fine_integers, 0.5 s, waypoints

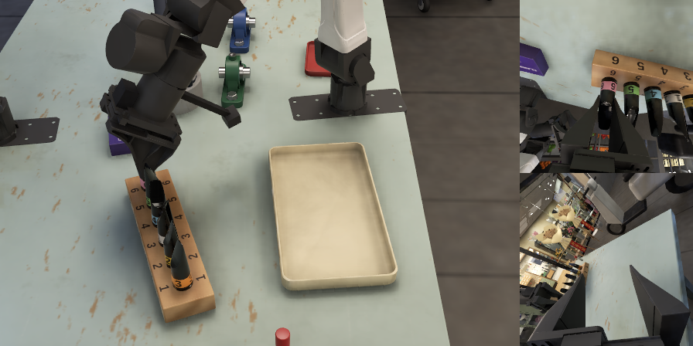R 278 -365 122, 85 47 -25, 24 -76 -61, 75. L 259 -39 68, 14 -58 -80, 97 23 0, 21. Camera 972 61 681, -74 7 -67, 11 99 -2
27836,-36540,12225,-20487,1803,-13208,7500,25926,-3898,6830,16084,20294,-5344,2133

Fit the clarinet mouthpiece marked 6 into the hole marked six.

27834,-36537,12222,-20487,1803,-13206,7500,25833,-3734,6856,16090,20298,-5392,3633
